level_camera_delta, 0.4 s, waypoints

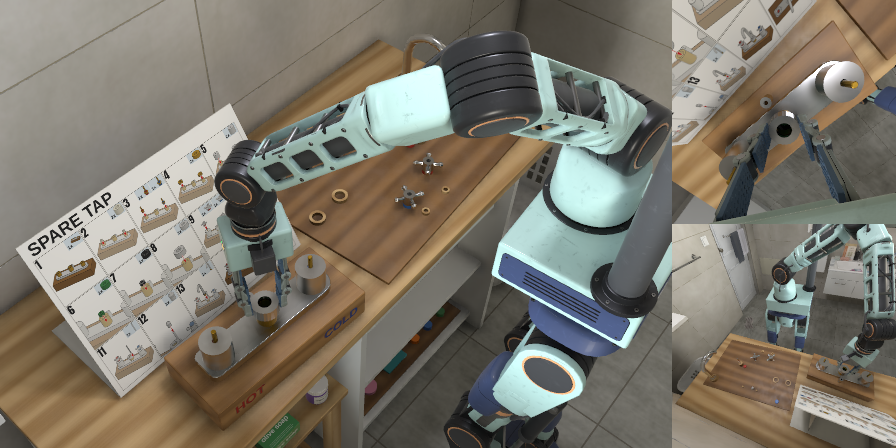R -121 995 689, 0 100 0, 95 0 32, 43. Base. Camera 1126, -1 76 65, 100 1 0

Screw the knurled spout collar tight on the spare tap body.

R502501500500606500490 B500500500
